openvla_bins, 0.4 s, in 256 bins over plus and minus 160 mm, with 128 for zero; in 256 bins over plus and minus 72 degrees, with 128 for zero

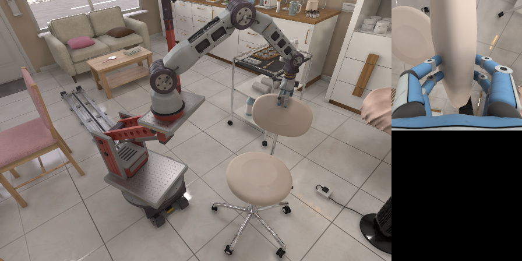R 503 -165 1316, 6 77 63, 56 -55 62, 54, tips 18 -35 146, 18 35 146, -18 35 146, -18 -35 146. Base. Camera 1594, -7 -77 -63

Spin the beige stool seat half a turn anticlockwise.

129 123 126 128 128 128 121 128 120 129 128 137 129 128 137 129 128 117 129 128 128 128
